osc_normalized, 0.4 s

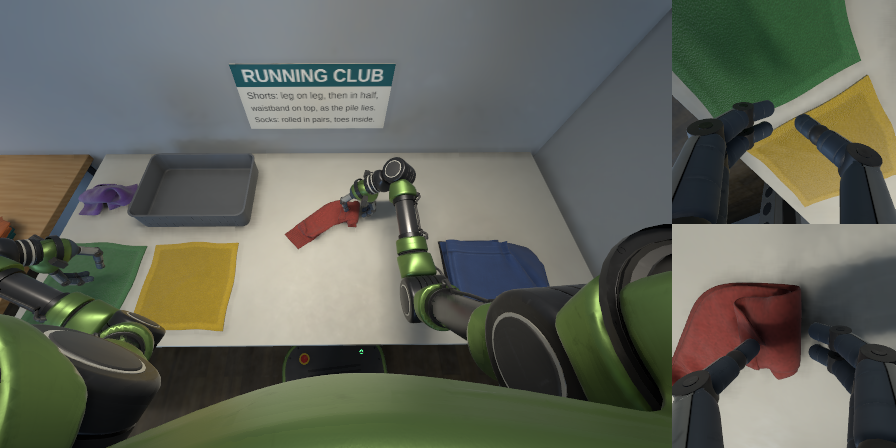R 577 -131 837, 3 17 -98, -19 -97 -17, 47, tips 0 -32 146, 12 31 147, -12 31 147. L 407 636 928, 0 0 -100, 72 -69 0, 20, tips 0 19 145, 12 -18 147, -12 -18 147. Base. Camera 99 -6 1619, 48 -6 -88, -11 -99 0

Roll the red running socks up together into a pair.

[0.002, 0.018, -0.063, 0.000, 0.000, 0.000, 0.27, 0.000, 0.000, 0.000, 0.000, 0.000, 0.000, 0.000, 0.000, 0.000, 0.000, 0.000, 0.000, 0.000, 0.000, 0.000, 0.69, 0.000, 0.000, 0.000, 0.000, 0.000, 0.000, 0.000, 0.000, 0.000, 0.000, 0.000, 0.000]
